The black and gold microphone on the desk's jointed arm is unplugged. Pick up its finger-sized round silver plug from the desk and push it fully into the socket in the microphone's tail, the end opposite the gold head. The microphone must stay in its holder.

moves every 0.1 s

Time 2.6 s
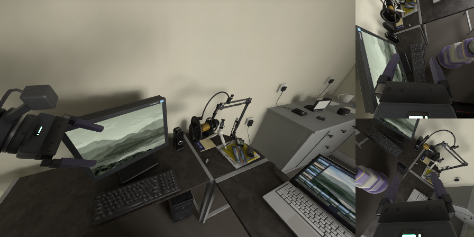C534 R587527291446558561546460579068e598538224 L459547298563567539514540409068e409547239

R499499498 L499499498
R496498506499503504500 L503497504501498498500
R492496518496508510500 L509494512501496495500
R486494532493513517500 L517490522501493492500
R480491546491518525500 L523486532502490489500
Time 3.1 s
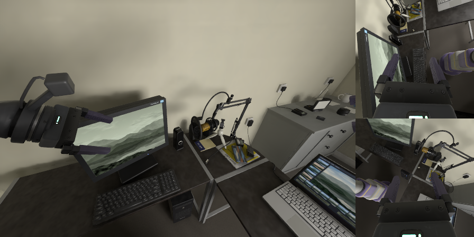C534 R583525303444552565564477573068e599536228 L465543307566560545525539411068e411548244

R478490553490520529500 L526483536502489486500
R477489553489519531500 L528483536502490485500
R477489552489518532500 L527482536502490485500
R477488552489517533500 L527482536502490484500
R477488553489516534500 L527482535502490484500
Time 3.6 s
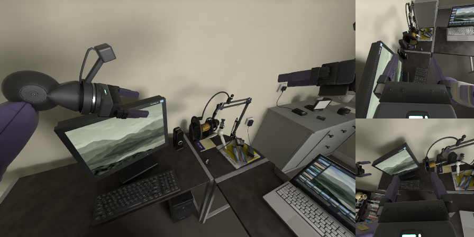C534 R570520333442534574581538545068e601529245 L480534327570540559550530419068e422548259

R477489553489515534500 L527482535502491484500
R477489553489513535500 L526482536503491483500
R477489553489511535500 L526482536502492483500
R480490545491509530500 L522485530502494485500
R485493531494507523500e482511535 L516489520502495489500
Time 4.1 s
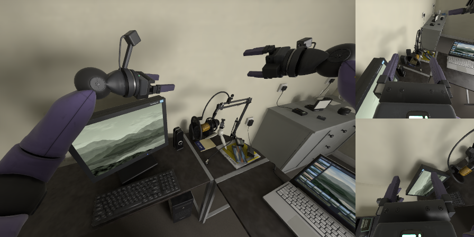C534 R560516359443517580552583520068e594535271 L493526345570520568566516427068e438547270

R490494516497504514500e489504520 L508492509501496494500
R495496503 L502495500501498497500
hold
hold
L500500499
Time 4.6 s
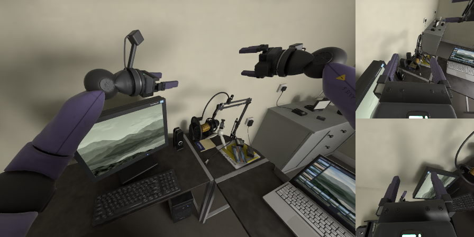C534 R557515364443512582542590516068e591536276 L496525349569515571570513429068e441547271

hold
hold
R499498496500500500500
hold
hold
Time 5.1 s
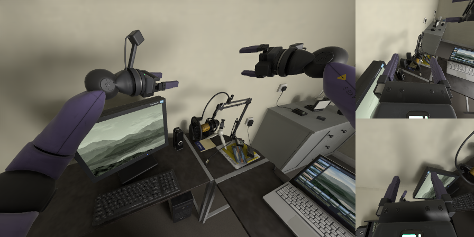C534 R557515363443512582542590515068e591536275 L496525349569515571570513429068e441547271

hold
hold
R499500498e497502504 L499500497e502500502
R499503498e497505504 L499503497e503504502
R499506497e497509505 L499506497e506509503
R498510498e497513505 L499510498e507514503
